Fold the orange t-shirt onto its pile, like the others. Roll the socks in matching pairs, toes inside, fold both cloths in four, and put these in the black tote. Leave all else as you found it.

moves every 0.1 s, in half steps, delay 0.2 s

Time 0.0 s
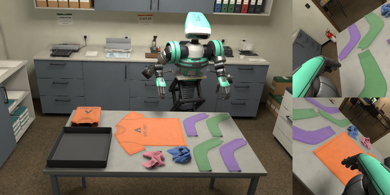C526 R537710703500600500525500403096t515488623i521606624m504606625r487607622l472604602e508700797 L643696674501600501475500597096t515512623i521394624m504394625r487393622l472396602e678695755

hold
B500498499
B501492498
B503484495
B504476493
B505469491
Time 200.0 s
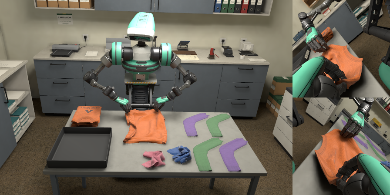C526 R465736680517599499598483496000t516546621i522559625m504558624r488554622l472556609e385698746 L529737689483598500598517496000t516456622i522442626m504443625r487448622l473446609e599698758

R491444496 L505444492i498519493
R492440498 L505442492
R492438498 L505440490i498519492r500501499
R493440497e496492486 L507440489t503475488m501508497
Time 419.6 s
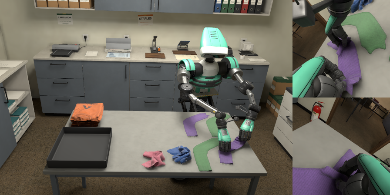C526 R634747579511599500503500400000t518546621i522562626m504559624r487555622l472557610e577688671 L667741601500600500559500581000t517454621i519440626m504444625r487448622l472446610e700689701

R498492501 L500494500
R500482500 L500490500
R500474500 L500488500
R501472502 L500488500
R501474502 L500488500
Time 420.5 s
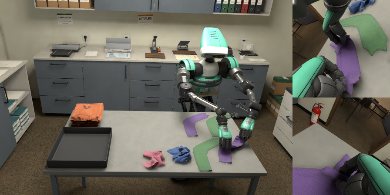C526 R634740579510599500503500400000t518546621i522562626m504559624r487555622l473557609e576685671 L668738601500600500559500581000t517454621i519440626m504444625r487448622l472446610e700688701

R500480500 L498490501
R501486502 L498494501
R500492500
hold
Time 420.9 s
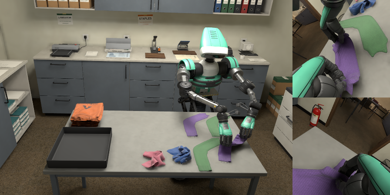C526 R634735579511599500503500400000t518546621i522562626m504559624r487555622l473557609e575683671 L668736601500600500559500581000t517454621i519440626m504444625r487448622l472446610e701688701

hold
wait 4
L500496500
R501488502 L500486500
R499474503 L500474500
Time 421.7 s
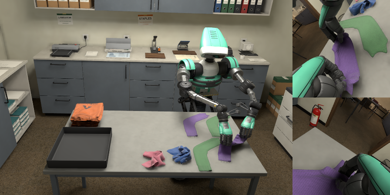C526 R634734579510599500503500400000t518546621i522562626m504559624r487555622l473557609e575683671 L667735601500600500559500581000t517454621i519440626m504444625r487448622l472446610e701688701

R498458501 L501460502
R498450501 L501450502
R500444500e499472498 L501444502
R500446500e499470498 L500446500
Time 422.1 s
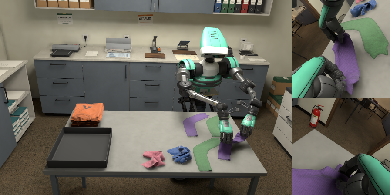C526 R634730579511599500503500400000t518546621i522562626m504559624r487555622l473557609e575681670 L667731601500600500559500581000t517454621i519440626m504444625r487448622l472446610e702686700

R500444500 L500446500
R500448500 L498450501
R500458500 L500456500
R501472502 L501470502
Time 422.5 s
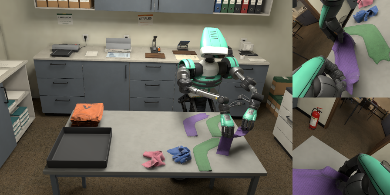C526 R634718579510599500503500400000t518546621i522562626m504559624r487555622l473557609e575676670 L668719601500600500559500581000t517454621i519440626m504444625r487448622l472446610e702681700

R501484502 L499486503
hold
L500500500
hold
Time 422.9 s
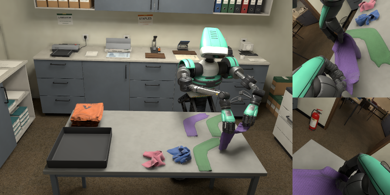C526 R634711579510599500503500400000t518546621i522562626m504559624r487555622l473557609e575673670 L667712601500600500559500581000t517454621i519440626m504444625r487448622l472446610e702677699

hold
hold
B496497500
B488492500
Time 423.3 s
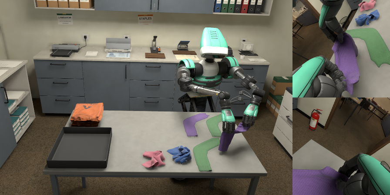C526 R634711579510599500503500400000t518546621i522562626m504559624r487555622l473557609e575673670 L668712601500600500559500581000t517454621i519440626m504444625r487448622l472446610e702677699

B478486500
B470480500
B463475501
B458471501
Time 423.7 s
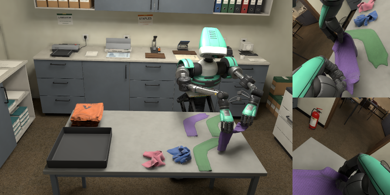C526 R629712583510599501503500400000t518546621i522562626m504559624r487555622l473557609e568673676 L663713605500600500559500581000t517454621i519440626m504444625r487448622l472446610e694677706

B454469501
R498500501 B453469500
B453469500
B456471500
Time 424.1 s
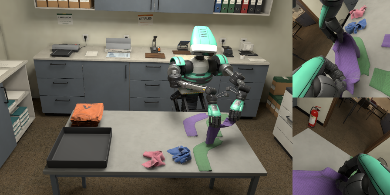C526 R612711599510599500503500400000t518546621i522562626m504559624r487555622l473557609e550673691 L645713620500600500559500581000t517454621i519440626m504444625r487448622l472446610e677677721

B460473501
B466477501
B473482500
B482488500
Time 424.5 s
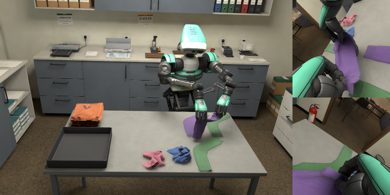C526 R595711614511599500503500400000t518546621i522562626m504559624r487555622l473557609e535673705 L628712636500600500559500581000t517454621i519440626m504444625r487448622l472446610e661677735

B491494500
hold
L505502497501500502500
L503500498
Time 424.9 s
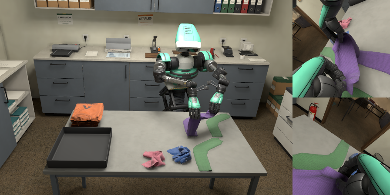C526 R589711619511599500503500400000t518546621i522562626m504559624r487555622l473557609e530673709 L622712641501600500559500581000t517454621i519440626m504444625r487448622l472446610e657677739

hold
hold
hold
hold
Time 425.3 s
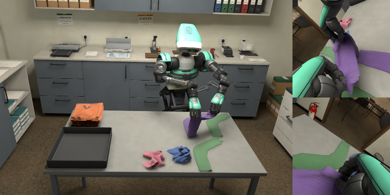C526 R590712618510599500503500400000t518546621i522562626m504559624r487555622l473557609e530673709 L623712640500600500559500581000t517454621i519440626m504444625r487448622l472446610e657677739

hold
hold
hold
hold
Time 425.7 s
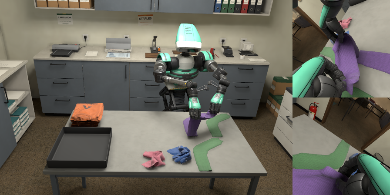C526 R590711619510599500503500400000t518546621i522562626m504559624r487555622l473557609e530673709 L623712640500600500559500581000t517454621i519440626m504444625r487448622l472446610e657677739

hold
R503504505 L503504505
R506510510 L506512510
R508518516 L509520518
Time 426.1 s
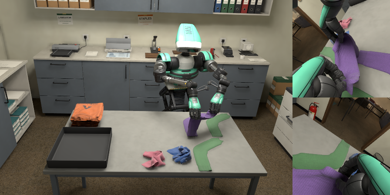C526 R590711619510599500503500400000t518546621i522562626m504559624r487555622l473557609e530673709 L623712640500600500559500581000t517454621i519440626m504444625r487448622l472446610e657677739

R507522519 L508522521
R504524521 L506522522
R499524522 L502520522
R497524523 L499520524
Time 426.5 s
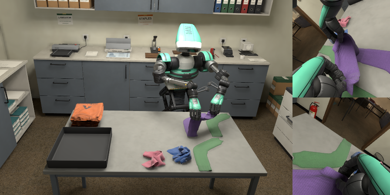C526 R591715622510599500503500400000t518546621i522562626m504559624r487555622l473557609e528675709 L624716644500600500559500581000t517454621i519440626m504444625r487448622l472446610e663682741

R499526524 L497518523
R497526523 L499518524
R497524523 L499516524
R497524523 L499516524
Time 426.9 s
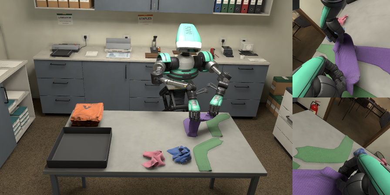C526 R591720626510599500503500400000t518546621i522562626m504559624r487555622l473557609e523678710 L625720648500600500559500581000t517454621i519440626m504444625r487448622l472446610e669687744

R496524524 L499516524
R496524524 L499516524
R499524524 L499516524
R499524524 L499516524
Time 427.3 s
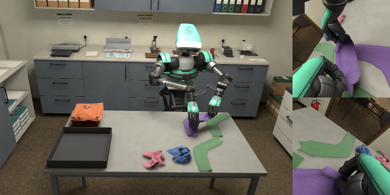C526 R591726631510599500503500400000t518546621i522562626m504559624r487555622l473557609e519680711 L624724654500600500559500581000t517454621i519440626m504444625r487448622l472446610e674692747

R497524525e484502505 L499516524
R496524524 L499516524
R496522524 L497514525
R497524525 L498516527
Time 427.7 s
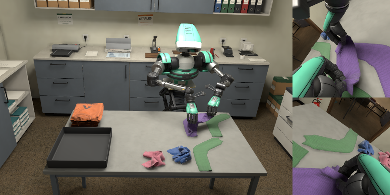C526 R590732636510599500503500400000t518546621i522562626m504559624r487555622l473557609e515682713 L624728659500600500559500581000t517454621i519440626m504444625r487448622l472446610e678695750

R497522525 L497514525
R499524524 L499512524
R499524524 L497512525
R499522524 L499512524
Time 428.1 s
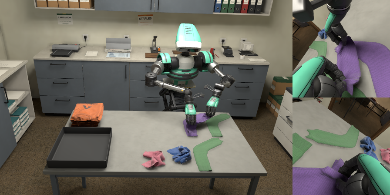C526 R589736642510599500503500400000t518546621i522562626m504559624r487555622l473557609e512684714 L624731664500600500559500581000t517454621i519440626m504444625r487448622l472446610e682698753

R499522524 L499510524e517502513
R500518519 L500508519
R501512513 L498504513
hold
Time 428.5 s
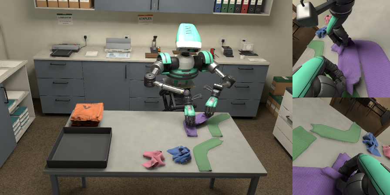C526 R589742647510599500503500400000t518546621i522562626m504559624r487555622l473557609e510686715 L623734669500600500559500581000t517454621i519440626m504444625r487448622l472446610e685700757

R499502503
hold
hold
hold
hold
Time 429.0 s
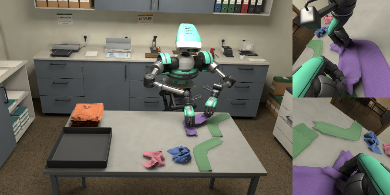C526 R589744649510599500503500400000t518546621i522562626m504559624r487555622l473557609e509687716 L623735671500600500559500581000t517454621i519440626m504444625r487448622l472446610e686700757

hold
hold
L498498501
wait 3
R500498504 L500498504
R501500509 L501500509
R500500512 L503500512
R500502512 L500502512
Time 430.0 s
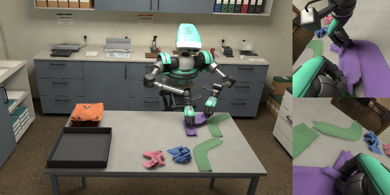C526 R589744649510599500503500400000t518546621i522562626m504559624r487555622l473557609e509687716 L623734672500600500559500581000t517454621i519440626m504444625r487448622l472446610e686700758

R501504509 L501504509
R499508506 L501508506
R499508503 L501508502
R499506503 L500506500
